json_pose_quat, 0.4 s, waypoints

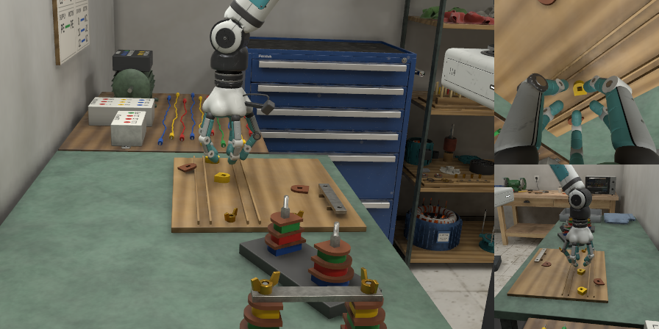R 594 -172 74, 0 0 -100, 100 0 0, 48, tips 0 -34 146, 30 -10 146, 18 25 146, -18 25 146, -30 -10 146. Base. Camera 671 1071 451, -9 -95 -31, -100 9 4
{"arm": {"position": [0.594, -0.172, 0.074], "rotation": [0.000, 0.708, 0.707, -0.001], "gripper": 0.048, "thumb": [0.000, -0.034, 0.146], "index": [0.030, -0.010, 0.146], "middle": [0.018, 0.025, 0.146], "ring": [-0.018, 0.025, 0.146], "little": [-0.030, -0.010, 0.146]}, "base": [0.000, 0.000, 0.000]}

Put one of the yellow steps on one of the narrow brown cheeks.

{"arm": {"position": [0.595, -0.171, 0.074], "gripper": 0.052, "index": [0.033, -0.011, 0.147], "middle": [0.020, 0.028, 0.147], "ring": [-0.020, 0.028, 0.147], "little": [-0.033, -0.011, 0.146]}}
